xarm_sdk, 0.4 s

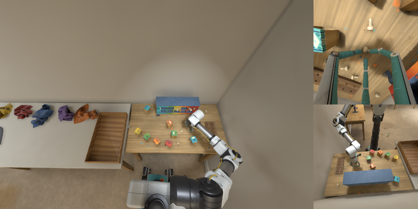R 563 -298 850, 5 1 -100, 100 7 5, 28, tips 0 -21 199, 19 11 199, -17 10 199. Base. Camera 45 -4 2041, 54 5 -84, 8 -100 0
arm.set_servo_cartesian([563.0, -298.1, 850.2, 176.9, -0.2, 94.1])
arm.set_gripper_position(138)
arm.move_thumb(0.0, -20.8, 199.3)
arm.move_index(18.5, 10.9, 199.3)
arm.move_middle(-17.0, 9.7, 199.1)
base.move(0.0, 0.0, 0.0)

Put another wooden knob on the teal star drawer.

arm.set_servo_cartesian([562.3, -293.1, 816.6, 176.8, -0.3, 94.8])
arm.set_gripper_position(145)
arm.move_thumb(0.0, -21.4, 200.0)
arm.move_index(18.9, 10.5, 199.8)
arm.move_middle(-18.4, 10.3, 199.7)
base.move(0.1, 0.0, 0.0)
